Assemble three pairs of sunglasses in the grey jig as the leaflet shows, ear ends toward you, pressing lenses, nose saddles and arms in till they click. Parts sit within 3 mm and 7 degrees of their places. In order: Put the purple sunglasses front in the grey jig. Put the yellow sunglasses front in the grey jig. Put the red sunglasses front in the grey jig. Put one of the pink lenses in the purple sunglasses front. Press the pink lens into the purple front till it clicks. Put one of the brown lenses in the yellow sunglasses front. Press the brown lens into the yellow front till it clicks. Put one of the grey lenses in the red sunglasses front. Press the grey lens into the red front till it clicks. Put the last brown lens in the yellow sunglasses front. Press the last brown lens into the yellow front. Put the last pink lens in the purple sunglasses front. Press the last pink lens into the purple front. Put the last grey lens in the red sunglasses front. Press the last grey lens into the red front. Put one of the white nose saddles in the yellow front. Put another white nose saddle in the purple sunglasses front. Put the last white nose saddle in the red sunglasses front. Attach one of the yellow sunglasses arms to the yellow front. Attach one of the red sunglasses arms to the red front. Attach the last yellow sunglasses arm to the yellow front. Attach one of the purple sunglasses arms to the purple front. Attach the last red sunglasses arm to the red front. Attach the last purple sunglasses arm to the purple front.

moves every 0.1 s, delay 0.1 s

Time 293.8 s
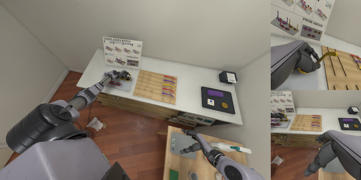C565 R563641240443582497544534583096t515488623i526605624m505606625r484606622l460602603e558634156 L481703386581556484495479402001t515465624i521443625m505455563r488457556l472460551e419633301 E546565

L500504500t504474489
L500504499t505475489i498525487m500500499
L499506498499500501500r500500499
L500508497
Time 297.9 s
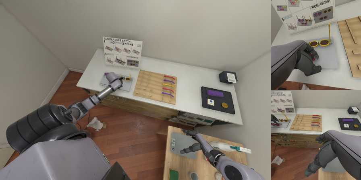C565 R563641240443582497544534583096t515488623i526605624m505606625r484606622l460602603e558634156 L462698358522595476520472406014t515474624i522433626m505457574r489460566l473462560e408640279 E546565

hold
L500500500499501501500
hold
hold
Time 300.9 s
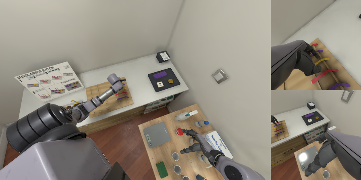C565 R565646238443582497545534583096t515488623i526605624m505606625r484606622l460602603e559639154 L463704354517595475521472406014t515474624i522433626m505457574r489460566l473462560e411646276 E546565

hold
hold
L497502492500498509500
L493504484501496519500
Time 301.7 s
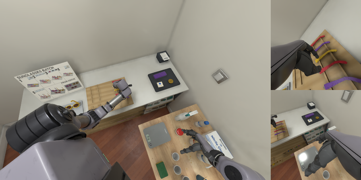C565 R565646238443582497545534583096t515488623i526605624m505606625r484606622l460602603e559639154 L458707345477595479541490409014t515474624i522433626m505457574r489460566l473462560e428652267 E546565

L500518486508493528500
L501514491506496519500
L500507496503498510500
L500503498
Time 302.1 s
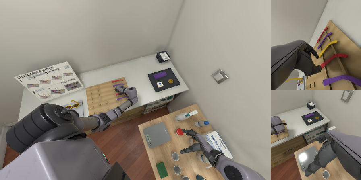C565 R565646238443582497545534583096t515488623i526605624m505606625r484606622l460602603e559639154 L456713340446583485548516413014t515474624i522433626m505457574r489460566l473462560e446652264 E546565

L500500500500500501500
L500500500
hold
hold
hold
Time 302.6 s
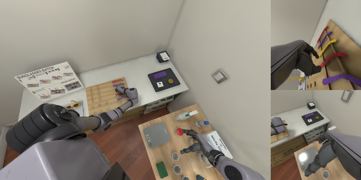C565 R565646238443582497545534583096t515488623i526605624m505606625r484606622l460602603e559639154 L456713340444582485548517414014t515474624i522433626m505457574r489460566l473462560e448652264 E546565

hold
hold
L499500500
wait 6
L500509500
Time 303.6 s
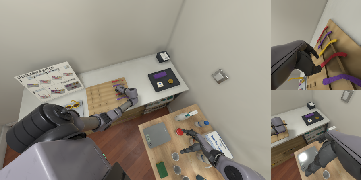C565 R565646238443582497545534583096t515488623i526605624m505606625r484606622l460602603e559639154 L456713340444582485548517414014t515474624i522433626m505457574r489460566l473462560e447652264 E546565

L500518500
L500518500
L500512500
L500507500
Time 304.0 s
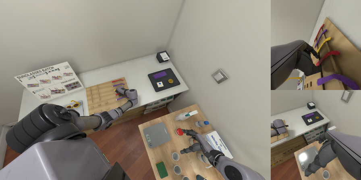C565 R565646238443582497545534583096t515488623i526605624m505606625r484606622l460602603e559639154 L456719340444582485548517414014t515474624i522433626m505457574r489460566l473462560e449652266 E546565

hold
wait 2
Lt501497500i500504500
Lt500496500i499505500
Li499506500
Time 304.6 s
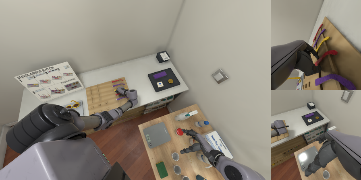C565 R565646238443582497545534583096t515488623i526605624m505606625r484606622l460602603e559639154 L456720340444582485548517414014t515474624i522434626m505457574r489460566l473462560e450652266 E546565

Lt500497501i500506500
Lt500497501i499506500
Lt500496500i499506500
Lt500494500i499506500
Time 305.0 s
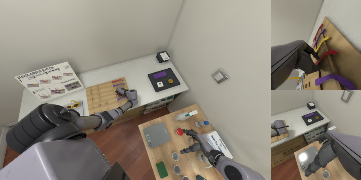C565 R565646238443582497545534583096t515488623i526605624m505606625r484606622l460602603e559639154 L456720340444582485548517414006t515469625i521441626m505457574r489460566l473462560e450652266 E546565

Lt500497499i500503499
Lt501493498i499507497r500500499l500500499
Lt502487495i499513494m500500497r500500497l500500497
Lt503483494i499516493
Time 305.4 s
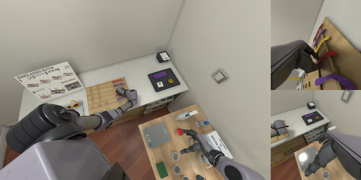C565 R565646238443582497545534583096t515488623i526605624m505606625r484606622l460602603e559639154 L456720340444582485548517414002t514467625i521444626m505457574r489460566l473462559e450652266 E546565

Lm500500497r500500497
Li499516493m500500497r500500497l500500498
Lm500500497l500500498
Lm500500497r500500497l500500498
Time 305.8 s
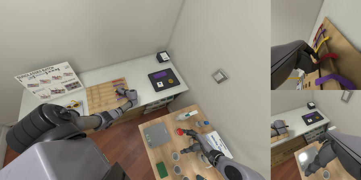C565 R565646238443582497545534583096t515488623i526605624m505606625r484606622l460602603e559639154 L456720340444582485548517414000t513466624i521445626m505457570r489460562l473462556e450652266 E546565

Lm500500497l500500498
Lm500500497r500499497l500499498
L500494500t504486496i499515494m500500497r500499497l500499498
L500482500i499514494m500500497l500499498
L502471499500502494500t504487496m500499498r500499498l500499498
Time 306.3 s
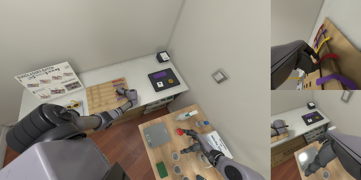C565 R565646238443582497545534583096t515488623i526605624m505606625r484606622l460602603e559639154 L456718340444582485548517414000t513466624i521445626m505457565r488459557l473461553e449652266 E546565

L507465497500506483500i499513494
L511466496499509473500t504487496i499513495m500499499r500499499l500499499
L513472497499511468500t504488496i499512495
L516482500499512467500r500499500
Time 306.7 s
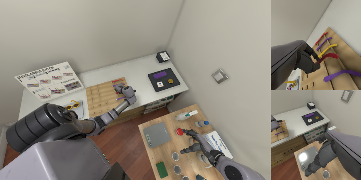C565 R565646238443582497545534583096t515488623i526605624m505606625r484606622l460602603e559639154 L460705339469594489542503409001t514466624i521445626m505455563r488458556l472460551e438653258 E546565

L521492502499511468500
L522497503499509473500
L518499504500506479500
L511500503500503487500
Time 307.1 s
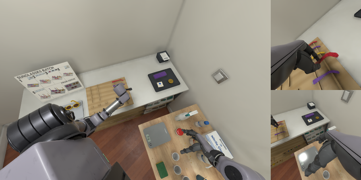C565 R565646238443582497545534583096t515488623i526605624m505606625r484606622l460602603e559639153 L470702340509599489525487404002t514466624i521445625m505455563r488457556l472460551e423652256 E546565

L505500502
hold
hold
L500501500
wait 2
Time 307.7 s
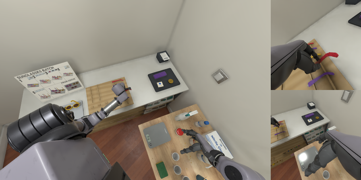C565 R565646238443582497545534583096t515488623i526605624m505606625r484606622l460602603e559639154 L473702340516598489522485404002t514466624i521445625m505455563r488457556l472460551e420652257 E546565

L500501500
hold
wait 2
B498500503
B493501511
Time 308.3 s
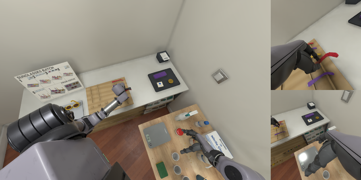C565 R565646238443582497545534583096t515488623i526605624m505606625r484606622l460602603e559639154 L473702340516598489522485404002t514466624i521445625m505455563r488457556l472460551e420652256 E546565

B485502523
B477502536
B470502547
B464503556
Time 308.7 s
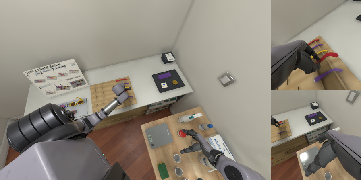C565 R565642244443582495542534584096t515488623i526605624m505606625r484606622l460602603e562635159 L471698344517598489525485404002t514466624i521445625m505455563r488457556l472460551e420648258 E546565

B459503564
B455503570
B452503575
B451503577
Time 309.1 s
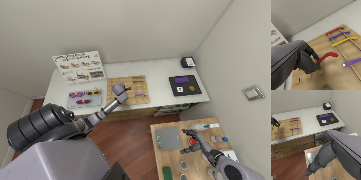C565 R563642242443582495542534584096t515488623i526605624m505606625r484606622l460602603e560635158 L468698342517598489525485404002t514466624i521445625m505455563r488457556l472460551e417648257 E546565

B451503577
B451503576
B454503571
B458503567
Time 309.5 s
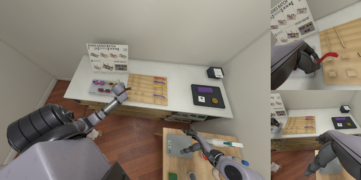C565 R564646240443582495542534584096t515488623i526605624m505606625r484606622l460602603e561640156 L468702339517598489525485404002t514466624i521445625m505455563r488457556l472460551e418652254 E546565

B463503559
B468502551
B474502540
B482502528
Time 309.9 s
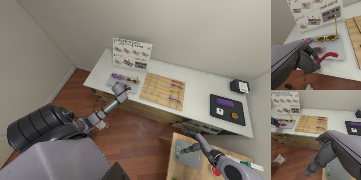C565 R564647244443582496543534584096t515488623i526605624m505606625r484606622l460602603e561640160 L470703345517598489524485404002t514466624i521445625m505455563r488457556l472460551e419653260 E546565

B490501516
hold
hold
hold
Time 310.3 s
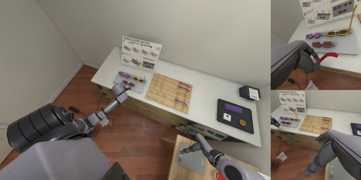C565 R569645240443582496544534583096t515488623i526605624m505606625r484606622l460602603e564638156 L475701341517598489524485404002t514466624i521445625m505455563r488457556l472460551e424651256 E546565

Lt504488497
L500500500
hold
hold
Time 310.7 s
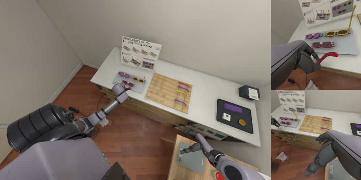C565 R569645240443582496544534583096t515488623i526605624m505606625r484606622l460602603e564638156 L475701341516598489524485404002t515467624i521445625m505455563r488457556l472460551e424651256 E546565

L509500512500501492500
L520501526500503483500
L527501538499507474500
L528502540498509467500
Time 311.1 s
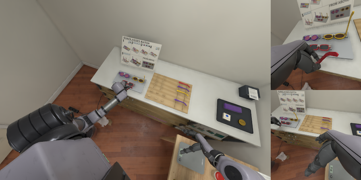C565 R569645240443582496544534583096t515488623i526605624m505606625r484606622l460602603e564638156 L480701346528595489520483404002t515467624i521445625m505455563r488457556l472460551e422650262 E546565

L523504536498509466500
L516507528499508470500
L513509524499507474500
L510509521499506479500
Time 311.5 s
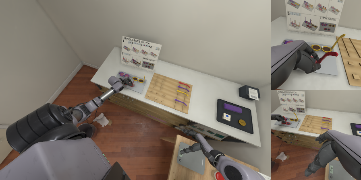C565 R569645240443582496544534583096t515488623i526605624m505606625r484606622l460602603e564638155 L491703360565573480497476403002t515467624i521445625m505455563r488457556l472460551e417645277 E546565

L507507517500504484500
L503504510500502490500
hold
hold
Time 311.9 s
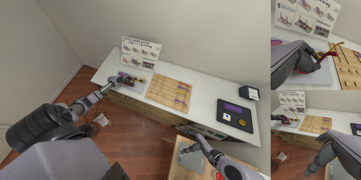C565 R569645240443582496544534583096t515488623i526605624m505606625r484606622l460602603e564638155 L495705367578557475485477404002t515467624i521445625m505455563r488457556l472460551e419642288 E546565

hold
hold
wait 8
L501499500
hold
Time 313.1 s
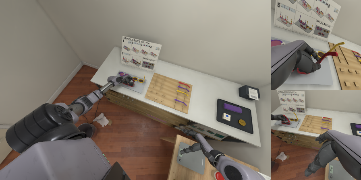C565 R569645240443582496544534583096t515488623i526605624m505606625r484606622l460602603e564638156 L495705367579555474485477404002t515467624i521445625m505455563r488457556l472460551e419642288 E546565

hold
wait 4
L499502501502503501500
L498503502504506501500
L498503502
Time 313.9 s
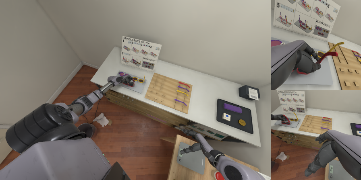C565 R569645240443582496544534583096t515488623i526605624m505606625r484606622l460602603e564638156 L495706367578556474483479404002t515467624i521445625m505455563r488457556l472460551e420642288 E546565

L499503500
L500504499
L501503500
L501502500t502488496
